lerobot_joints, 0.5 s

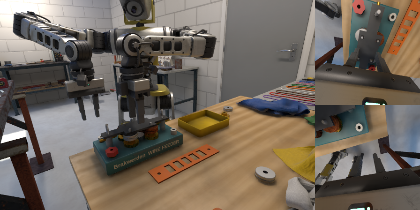R joints 107 39 -118 103 -80 71 29, 441 -173 112, 0 0 -100, 50 -87 0, 33. L joints 83 5 -83 68 81 -93 2, 499 -13 120, 0 0 -100, 86 51 0, 48. Torso joints 395. Base. Camera 1008 39 327, -95 3 -32, 5 100 -5
{"right_j1.pos": 107.0, "right_j2.pos": 39.4, "right_j3.pos": -117.7, "right_j4.pos": 103.1, "right_j5.pos": -80.3, "right_j6.pos": 71.1, "right_j7.pos": 28.9, "right_grip.pos": 30, "left_j1.pos": 83.0, "left_j2.pos": 5.5, "left_j3.pos": -83.0, "left_j4.pos": 67.9, "left_j5.pos": 81.3, "left_j6.pos": -93.4, "left_j7.pos": 2.3, "left_grip.pos": 43, "t1.pos": 395.2, "forward.pos": 0.0, "left.pos": 0.0, "turn_left.pos": 0.0}

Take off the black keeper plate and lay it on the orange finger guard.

{"right_j1.pos": 107.0, "right_j2.pos": 39.4, "right_j3.pos": -117.7, "right_j4.pos": 103.1, "right_j5.pos": -80.3, "right_j6.pos": 71.1, "right_j7.pos": 28.9, "right_grip.pos": 30, "left_j1.pos": 83.0, "left_j2.pos": 5.5, "left_j3.pos": -83.0, "left_j4.pos": 68.0, "left_j5.pos": 81.2, "left_j6.pos": -93.4, "left_j7.pos": 2.5, "left_grip.pos": 74, "t1.pos": 395.2, "forward.pos": 0.1, "left.pos": 0.0, "turn_left.pos": 0.0}
